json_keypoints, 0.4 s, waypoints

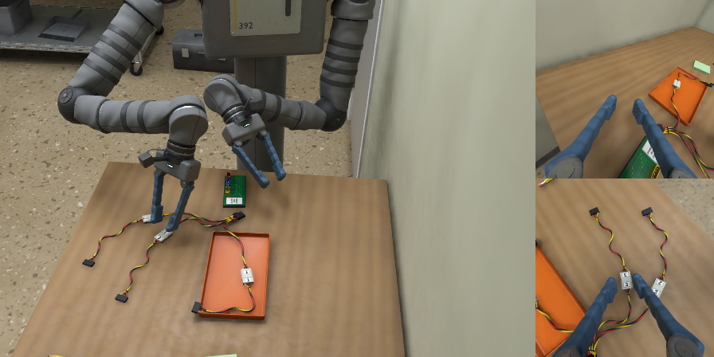R 480 -279 47, 31 -28 -91, -67 -74 0, 31. L 394 -19 82, 74 42 -53, 49 -87 1, 33. Camera 1490 -184 971, -77 11 -63, 13 99 1
{"right": {"points": [442.9, -245.4, 155.4, 497.6, -260.5, 46.6, 463.1, -298.4, 46.6]}, "left": {"points": [305.1, -69.1, 145.7, 406.7, -42.2, 81.9, 380.6, 3.7, 81.6]}}

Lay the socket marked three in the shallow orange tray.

{"right": {"points": [443.1, -246.1, 125.3, 497.3, -261.4, 16.4, 462.8, -299.3, 16.6]}, "left": {"points": [305.0, -69.4, 145.8, 406.5, -42.5, 82.0, 380.4, 3.4, 81.7]}}
